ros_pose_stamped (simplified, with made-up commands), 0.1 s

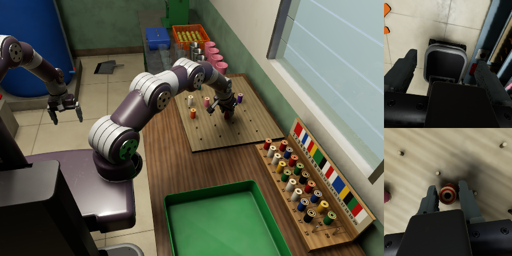R 455 -672 55, 27 -32 -91, -77 -63 0, 34. L 515 51 55, 0 0 -100, 0 -100 0, 94. Base. Camera -461 -263 862, 71 -18 -68, -21 -98 5
right_pose: {position: {x: 0.4550, y: -0.6724, z: 0.0546}, orientation: {x: 0.883, y: -0.419, z: 0.193, w: 0.090}}
right_gripper: {position: 0.0343}
left_pose: {position: {x: 0.5146, y: 0.0510, z: 0.0548}, orientation: {x: -1.000, y: 0.000, z: 0.001, w: 0.000}}
left_gripper: {position: 0.0940}
base: {forward: 0.0000, left: 0.0000, turn_left: 0.000}

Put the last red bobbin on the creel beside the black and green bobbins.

right_pose: {position: {x: 0.4550, y: -0.6725, z: 0.0550}, orientation: {x: 0.883, y: -0.419, z: 0.193, w: 0.090}}
right_gripper: {position: 0.0213}
left_pose: {position: {x: 0.5146, y: 0.0510, z: 0.0547}, orientation: {x: -1.000, y: 0.000, z: 0.000, w: 0.000}}
